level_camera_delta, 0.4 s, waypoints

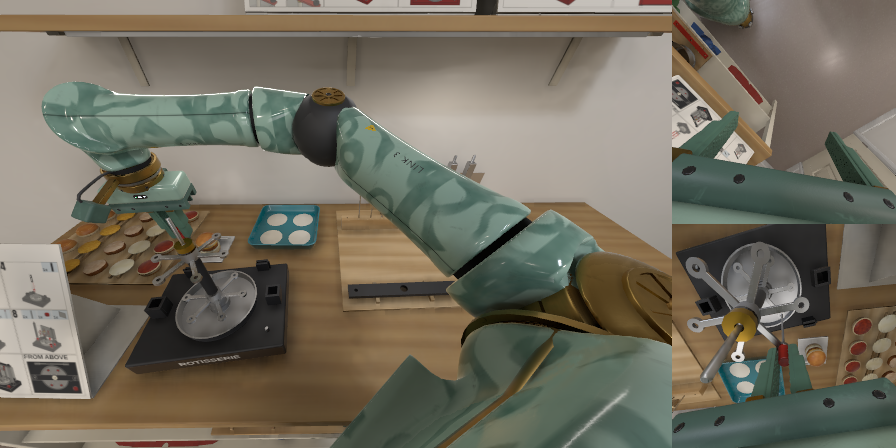R -304 289 328, -2 99 14, -99 0 -13, 13. L -716 184 -168, 0 100 0, -76 0 -65, 110. Base. Head -40 40. Camera 1429, 0 64 77, 100 0 0

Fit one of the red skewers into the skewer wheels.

R500499500501501500516 L500500500500501500500 B500500500 E497500
